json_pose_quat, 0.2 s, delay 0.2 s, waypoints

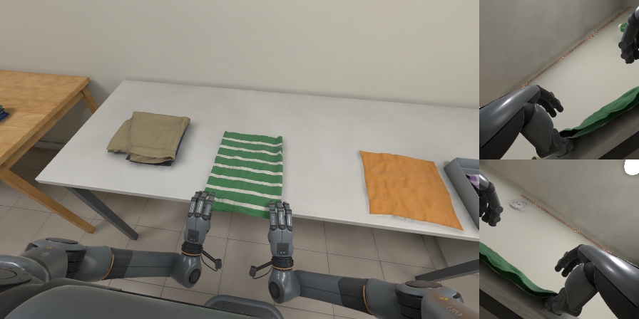R 430 -56 826, 98 14 -14, 13 3 99, 50, tips 17 12 123, 26 79 125, 6 78 124, -15 78 121. L 430 158 830, 99 -6 -13, -13 2 -99, 52, tips 16 -10 123, 26 -79 125, 6 -79 124, -15 -78 121. Base. Head 9 52. Camera 125 11 1464, 61 9 -78, 15 -99 0
{"right": {"position": [0.430, -0.056, 0.826], "rotation": [0.433, 0.492, 0.571, 0.495], "gripper": 0.050, "thumb": [0.017, 0.012, 0.123], "index": [0.026, 0.079, 0.125], "middle": [0.006, 0.078, 0.124], "ring": [-0.015, 0.078, 0.121]}, "left": {"position": [0.430, 0.158, 0.830], "rotation": [0.455, -0.511, 0.551, -0.477], "gripper": 0.052, "thumb": [0.016, -0.010, 0.123], "index": [0.026, -0.079, 0.125], "middle": [0.006, -0.079, 0.124], "ring": [-0.015, -0.078, 0.121]}, "base": [0.000, 0.000, 0.000], "head": [0.150, 0.900]}

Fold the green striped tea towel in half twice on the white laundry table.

{"right": {"position": [0.430, -0.056, 0.823], "rotation": [0.434, 0.491, 0.571, 0.495], "gripper": 0.023, "thumb": [0.018, 0.033, 0.120], "index": [0.025, 0.067, 0.123], "middle": [0.006, 0.072, 0.123], "ring": [-0.015, 0.071, 0.121]}, "left": {"position": [0.428, 0.158, 0.827], "gripper": 0.024, "thumb": [0.018, -0.032, 0.121], "index": [0.025, -0.067, 0.124], "middle": [0.006, -0.072, 0.123], "ring": [-0.015, -0.071, 0.121]}}
